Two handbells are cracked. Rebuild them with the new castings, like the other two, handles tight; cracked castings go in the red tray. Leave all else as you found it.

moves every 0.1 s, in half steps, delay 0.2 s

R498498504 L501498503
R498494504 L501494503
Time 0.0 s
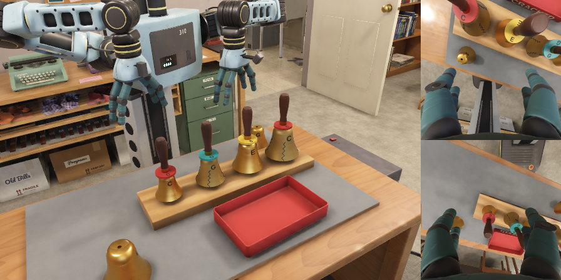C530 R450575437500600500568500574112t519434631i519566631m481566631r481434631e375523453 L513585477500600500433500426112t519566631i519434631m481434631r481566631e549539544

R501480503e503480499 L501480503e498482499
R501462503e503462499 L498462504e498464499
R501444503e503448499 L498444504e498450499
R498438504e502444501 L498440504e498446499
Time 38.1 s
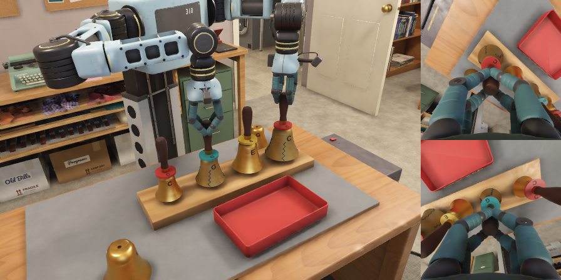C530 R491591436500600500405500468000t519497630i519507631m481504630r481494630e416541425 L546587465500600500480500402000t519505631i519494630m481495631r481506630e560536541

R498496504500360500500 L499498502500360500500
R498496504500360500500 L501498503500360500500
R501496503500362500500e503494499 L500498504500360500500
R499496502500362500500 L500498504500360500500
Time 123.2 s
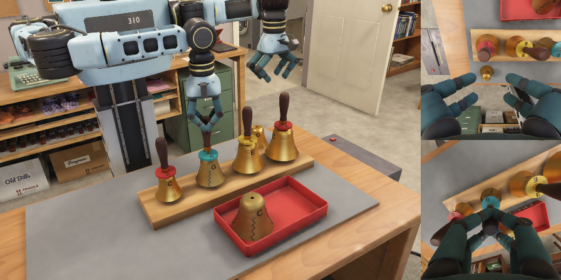C530 R491588436500600500600500506000t520497629i519506630m481504630r481495630e416535422 L539575473499600500411499454041t519529613i519472613m481472613r481529613e547535547

R447470505500508500500 L443508460
R416478506500512500500 L421512444
R390486505500516500500 L403516430
R371494500500520500500 L390520420
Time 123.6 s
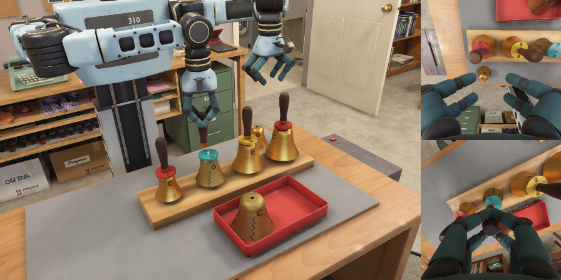C530 R486584436500600500600500504000t520497629i519506630m481504630r481495630e410533418 L533576468499600500411500454041t519529613i519472613m481472613r481529613e548535540

R361498494502520502500 L385520417
R358498488502522502500 L387526417e481502376
R359498482502522502500 L388536419
R360500474500522502500 L397554427498500500500
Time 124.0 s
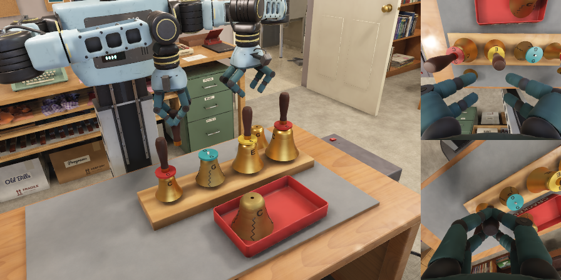C530 R465583436501600500600499493000t520497629i519506630m481504630r481495630e390533411 L515580454500600500411500454041t519529613i519471613m481472613r481529613e547536520

R361500466500520502500 L410578437
R365500457500520502500 L426594449
R368500451502520502500 L443598460
R378500448501520504500 L458586472
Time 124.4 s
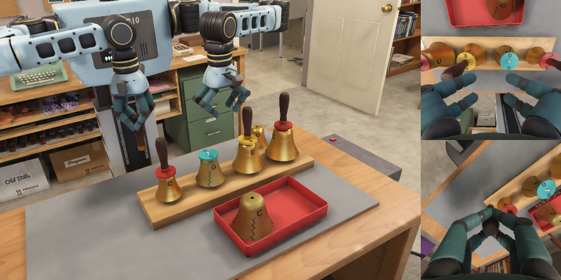C530 R442583431501600499598499481000t520497629i519506630m481504630r481495630e366534410 L499590442500600501411501454041t519529613i519471613m481472613r481529613e542540503

R392500448501518504500 L471566480498500500500
R413500455500516502500 L481544489
R436500465500512502500
R459500478 L498508500
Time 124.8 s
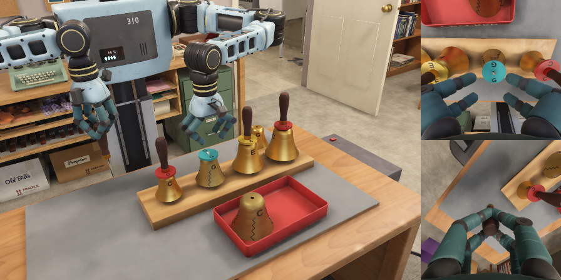C530 R421583422501600500595499469000t520497629i519506630m481504630r481495630e345536416 L491604437500600501411501454041t519529613i519471613m481472613r481529613e538545497

R479498489
hold
R498498500
hold
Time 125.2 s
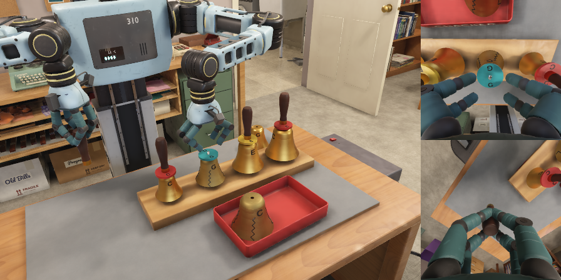C530 R416583419500600500594500467000t520497629i519506630m481504630r481495630e340536419 L491605436500600500411500454041t519529613i519471613m481472613r481529613e538546496

hold
hold
hold
R501500504 L501500504
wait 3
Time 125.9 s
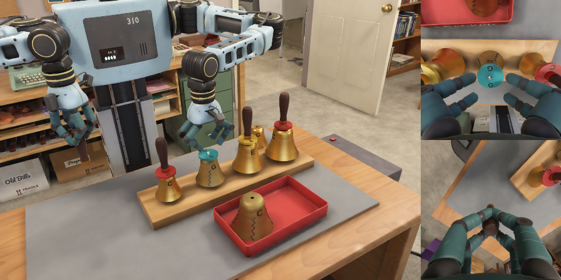C530 R416583419500600500594500466000t520497629i519506630m481504630r481495630e340536418 L491605437500600500411500454041t519529613i519471613m481472613r481529613e538546497

hold
L500508502
L500516502
L500528502
L502536502
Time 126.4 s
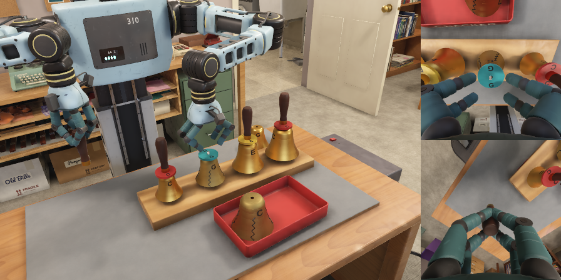C530 R416583419500600500594500467000t520497629i519506630m481504630r481495630e340536418 L491607437500600500411500454041t519529613i519471613m481472613r481529613e538546497

L502536502
L500530502
hold
L500508502
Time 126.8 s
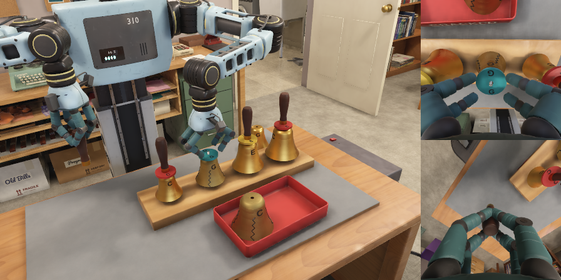C530 R416583419500600500594500467000t520497629i519506630m481504630r481495630e340536418 L491613437500600500411500454041t519529613i519471613m481472613r481529613e538549497

hold
hold
hold
Lt500497497i500503497m500503497r500497497
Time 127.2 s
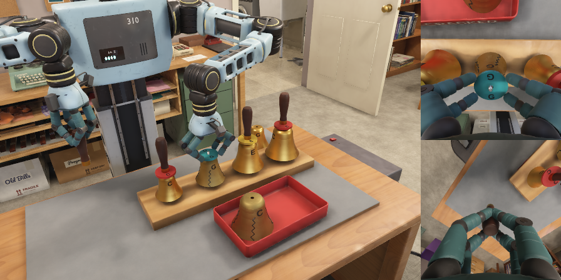C530 R416583419500600500594500467000t520497629i519506630m481504630r481495630e340536418 L491614437500600500411500454038t519527611i519473612m481473612r481527612e537549497

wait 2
Lt500497498i500503498m500503498r500497498
Lt500496499i500503499m500504499r500496499
Lt500496499i500504499m500504499r500496499
Lt500495500i500504500m500505500r500495500
Lt500499500i500505500m500501500r500495500
Li500502499m500502499r500498499
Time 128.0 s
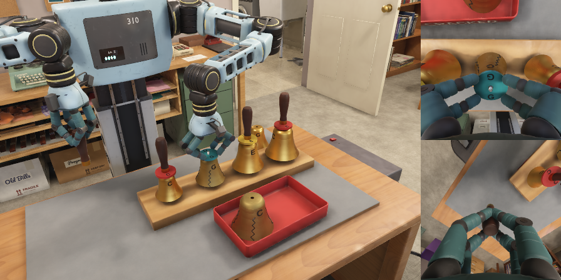C530 R416583419500600500594500467000t520497629i519506630m481504630r481495630e340536418 L491614437500600500411500454030t519523609i519477609m481477609r481523609e537549497

Lt500498498i500505497m500505497r500496497
Lt500496497i500508495m500508495r500493495
Lt500495497r500492495
L500498502
L500486502
L497472504
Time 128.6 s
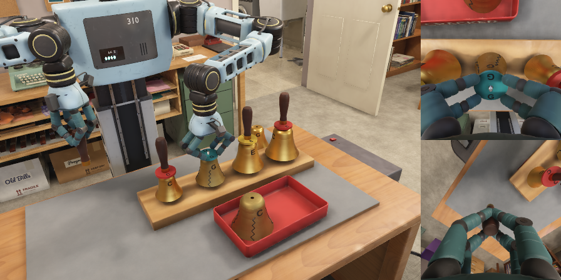C530 R416583419500600500594500467000t520497629i519506630m481504630r481495630e340536418 L491614437500600500411500454029t519523609i519477610m481477609r481523609e537549497

L491454509
L475446519
L448468537
L426502554
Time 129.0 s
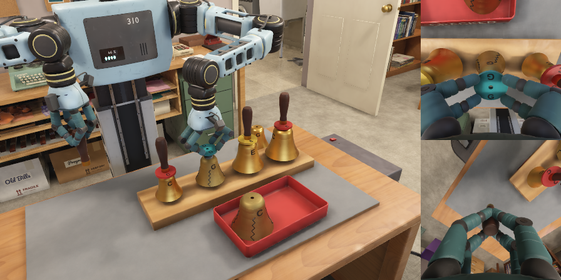C530 R416583419500600500594500467000t520497629i519506630m481504630r481495630e340536418 L490607438500600500411500454029t519523609i519477610m481477609r481523609e538547497

L415542561
L417572559e479534479
L422592554
L428600550
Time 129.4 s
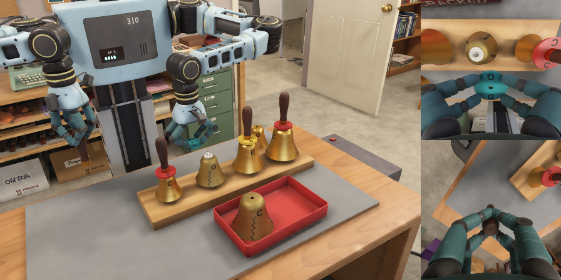C530 R416583419500600500594500467000t520497629i519506630m481504630r481495630e340536418 L477612446501600500411501454029t519523609i519477610m481477609r481523609e536550494

L432604549
L437602548
L446594541
L459584531
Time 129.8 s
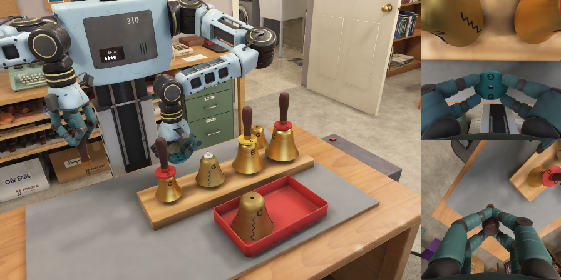C530 R416583419500600500594500467000t520497629i519506630m481504630r481495630e340536418 L465629454501600500411501454029t519523609i519477610m481477609r481523609e530559491

L475566521
R502498502 L488548512
L495526505
hold
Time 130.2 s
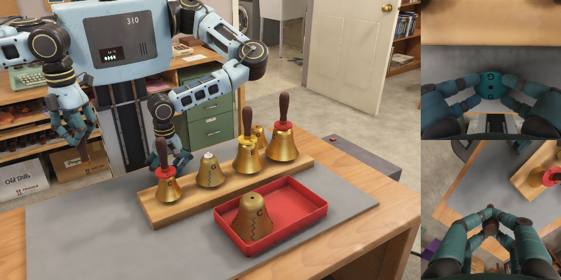C530 R416583419500600500594500467000t520497629i519506630m481504630r481495630e340536418 L460642458500600500411501454029t519523609i519477610m481477609r481523609e526566490

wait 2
Lt500496498i500506497m500506497r500494497
L502496502t500499499i500502499m500502499r500498499
L502484502t500501500i500499500m500499500r500501500
L500470502t500503501i500497501m500497501r500503501
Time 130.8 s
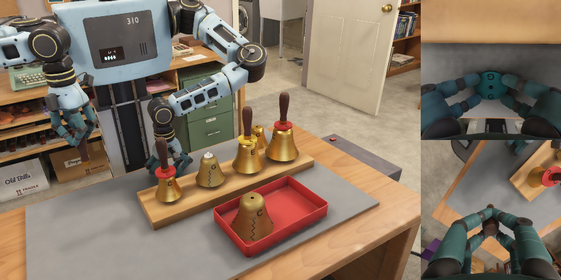C530 R416583419500600500594500467000t520497629i519506630m481504630r481495630e341536418 L459643458500600500411500454029t519523609i519477610m481477609r481523609e525566490

L500448502t500504502i500496502m500496502r500504502
L504430503t500511508i500489508m500489508r500511508
L523412505t500509507i500491507
L545404510m500493505r500507505
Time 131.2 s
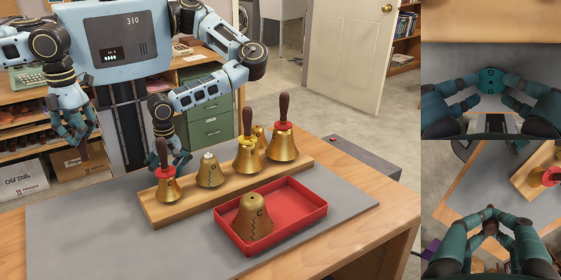C530 R416583419500600500594500467000t520497629i519506630m481504630r481495630e341536418 L459637458500600500411500454035t519526610i519474611m481475611r481526611e527563490

L568402504
L582404491
L587406474i500499500
L583408457
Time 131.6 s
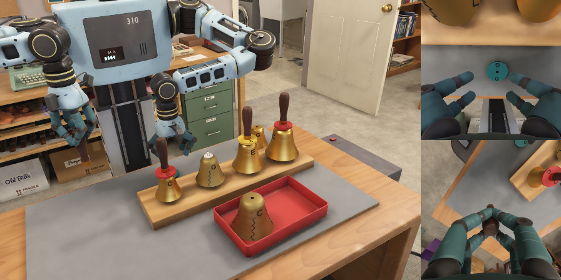C530 R416583419500600500594500467000t520497629i519506630m481504630r481495630e341536418 L467622459500600499411500454051t519534617i519467617m481467617r481533617e535555495

L577414440
L573422428
L569446415
L563478412
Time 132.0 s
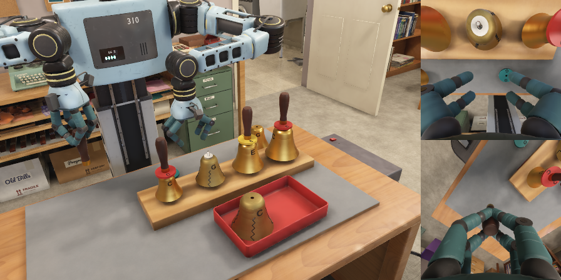C530 R416583419500600500594500467000t520497629i519506630m481504630r481495630e341536418 L481607451500600500411500454052t519534617i519466617m481466617r481534617e540546500

L544532434
L525576463
L510598487e489534492
L502596498
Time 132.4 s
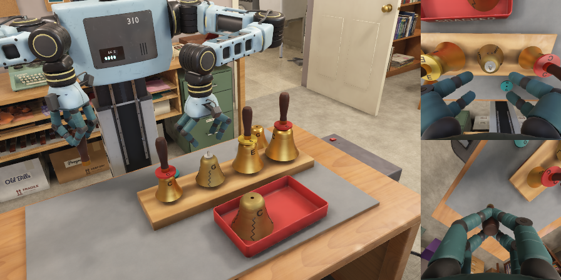C530 R416583419500600500594500467000t520497629i519506630m481504630r481495630e341536418 L490605438500600501411500454052t519534617i519466617m481466617r481534617e538547497

L500578502
L499558504
L499534504
hold
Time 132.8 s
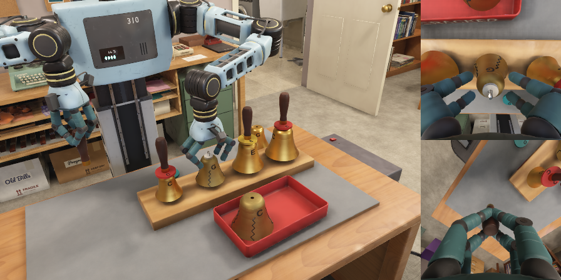C530 R416583419500600500594500467000t520497629i519506630m481504630r481495630e341536418 L491621436500600501411500454052t519534617i519466617m481466617r481534617e536552496

hold
hold
hold
Lt500494495i500506495m500506495r500494495
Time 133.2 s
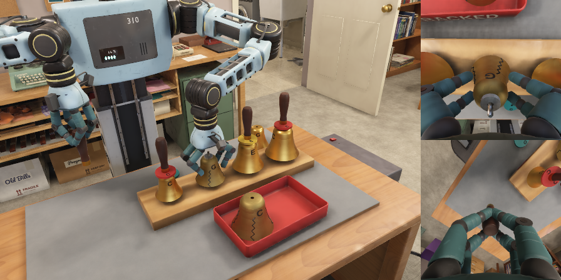C530 R416583419500600500594500467000t520497629i519506630m481504630r481495630e341536418 L491623437500600500411500454052t519534617i519466617m481466617r481534617e536552496

hold
Li500506495
Lt500497497i500504497m500503497r500497497
Lt500497497i500503497m500503497r500497497
Li500500501m500501500r500499500
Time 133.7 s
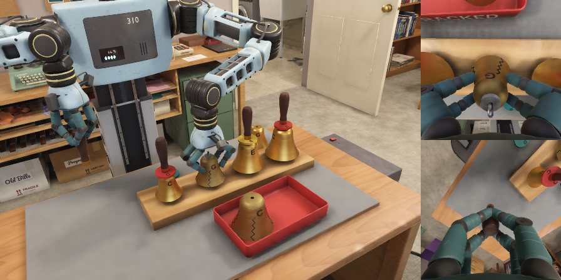C530 R416583419500600500594500467000t520497629i519506630m481504630r481495630e341536418 L491623437500600500411500454039t519527611i519472612m481472612r481528612e536552496

Lt500498500i500503499m500503499r500497499
Lt500495499i500509497m500509497r500491497
Lt500492497i500515492m500514493r500486493
Lt500492496i500515492m500514493r500486493
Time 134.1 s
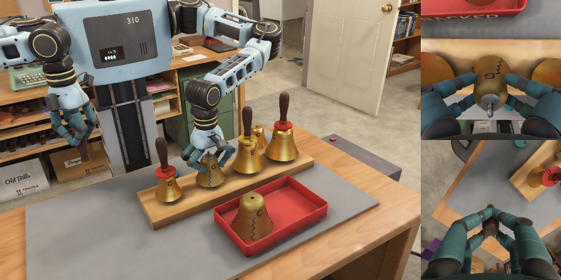C530 R416583419500600500594500467000t520497629i519506630m481504630r481495630e341536418 L491623437500600500411500454036t519526611i519473612m481474611r481526611e536552496

L500492502i500513493r500488494
L500478502i500513494
L500456502
L500430502
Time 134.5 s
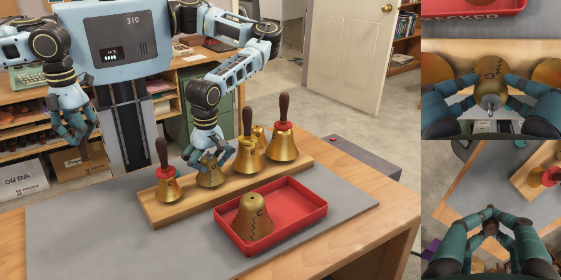C530 R416583419500600500594500467000t520497629i519506630m481504630r481495630e341536418 L491622437500600500411500454033t519524610i519475611m481475611r481525611e536552496

L500404502
L500382502
L505376491
L518386470
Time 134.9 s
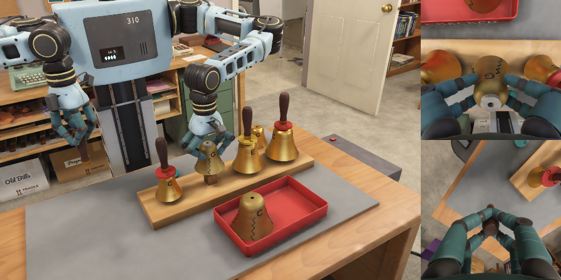C530 R416583419500600500594500467000t520497629i519506630m481504630r481495630e340536418 L491606436500600500411500454033t519524610i519475611m481475611r481525611e538547497

L540418447
L568462431
L591502428
L608530437
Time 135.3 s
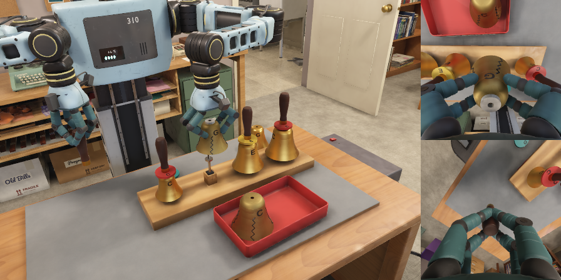C530 R416583419500600500594500466000t520497629i519506630m481504630r481495630e341536418 L497594429500600500411500454033t519524610i519475611m481475611r481525611e537541494

L618544450
L624554463
L623564473
L616576482
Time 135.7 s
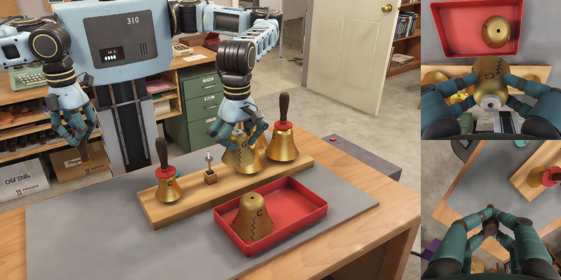C530 R416583419500600500594500467000t520497629i519506630m481504630r481495630e340536418 L515600419499600501411500454033t519524610i519475611m481475611r481525611e536543493

L605582489
L590578493
L573566496
L555550500
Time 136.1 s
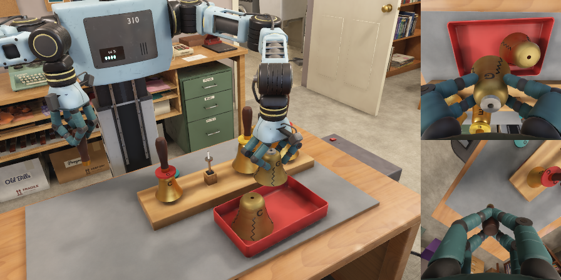C530 R416583419500600500594500467000t520497629i519506630m481504630r481495630e340536418 L533613416499600501411500454033t519524610i519475611m481475611r481525611e534547492

L534534503
L518518503
hold
hold
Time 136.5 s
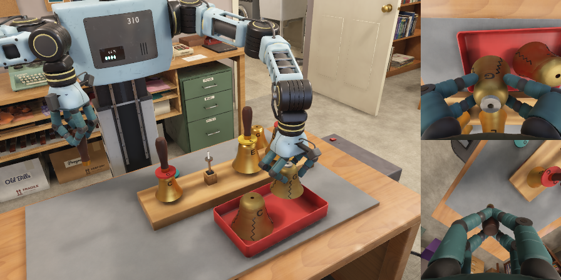C530 R416583419500600500594500467000t520497629i519506630m481504630r481495630e340536418 L541620415500600500411500454033t519524610i519475611m481475611r481525611e533550490

hold
hold
L499506508
L499514510
L499530510
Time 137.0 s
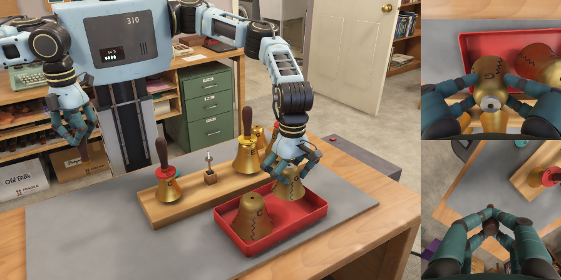C530 R416583419500600500594500467000t520497629i519506630m481504630r481495630e340536418 L541620415500600500411500454033t519524610i519475611m481475611r481525611e533550490

L499542508
L499550504
L499550504
L498542502
